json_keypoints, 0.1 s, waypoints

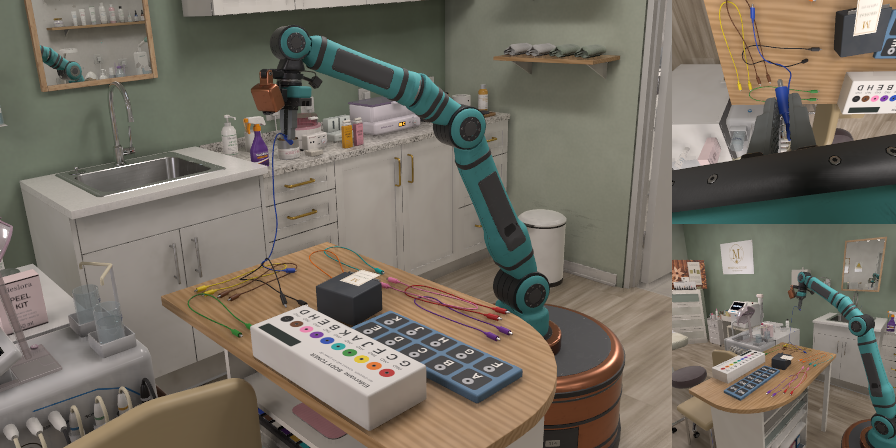R 754 -268 410, 15 2 -99, -14 99 0, 12. Base. Camera 1858 1048 740, -65 -69 -32, -71 70 -6
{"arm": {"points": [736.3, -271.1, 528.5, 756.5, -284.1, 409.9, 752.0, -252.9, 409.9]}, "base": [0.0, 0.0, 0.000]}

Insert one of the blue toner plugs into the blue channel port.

{"arm": {"points": [721.4, -271.0, 579.7, 759.4, -275.4, 465.5, 756.5, -255.6, 465.6]}, "base": [-0.1, 0.1, 0.000]}
